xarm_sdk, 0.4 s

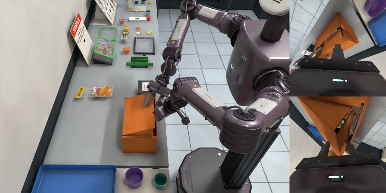R 490 -38 182, 44 58 -69, -85 1 -53, 54. L 461 100 245, 33 -23 -91, 76 64 11, 0. Base. Camera 541 783 1078, -2 -70 -71, -100 1 2
right.set_servo_cartesian([490.4, -37.6, 182.3, -142.6, 29.7, -69.9])
right.set_gripper_position(418)
left.set_servo_cartesian([461.3, 100.0, 244.6, 172.8, 22.9, 127.1])
left.set_gripper_position(0)
base.move(0.0, 0.0, 0.0)

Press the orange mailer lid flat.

right.set_servo_cartesian([489.8, -39.6, 178.0, -141.3, 28.9, -69.3])
right.set_gripper_position(411)
left.set_servo_cartesian([494.6, 67.3, 235.9, 179.0, 10.3, 113.3])
left.set_gripper_position(2)
